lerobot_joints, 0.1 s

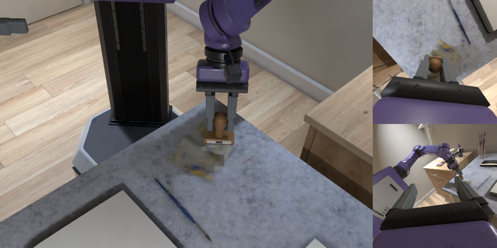R joints 143 44 24 109 62 -79 96, 445 -84 292, -18 98 -7, 96 16 -24, 94. L joints -56 117 -128 114 63 77 27, 529 289 100, 33 3 -94, -2 -100 -3, 29. Torso joints 642. Camera 1112 253 671, -71 -4 -70, -6 100 1
{"right_j1.pos": 143.4, "right_j2.pos": 43.8, "right_j3.pos": 24.1, "right_j4.pos": 108.6, "right_j5.pos": 61.9, "right_j6.pos": -78.7, "right_j7.pos": 96.2, "right_grip.pos": 100, "left_j1.pos": -56.5, "left_j2.pos": 117.1, "left_j3.pos": -128.5, "left_j4.pos": 113.9, "left_j5.pos": 62.7, "left_j6.pos": 76.6, "left_j7.pos": 27.0, "left_grip.pos": 31, "t1.pos": 642.3}

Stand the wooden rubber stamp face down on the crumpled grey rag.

{"right_j1.pos": 143.5, "right_j2.pos": 43.8, "right_j3.pos": 24.1, "right_j4.pos": 108.6, "right_j5.pos": 61.9, "right_j6.pos": -78.7, "right_j7.pos": 96.2, "right_grip.pos": 100, "left_j1.pos": -59.7, "left_j2.pos": 118.9, "left_j3.pos": -128.9, "left_j4.pos": 116.0, "left_j5.pos": 60.6, "left_j6.pos": 72.8, "left_j7.pos": 32.3, "left_grip.pos": 0, "t1.pos": 642.2}
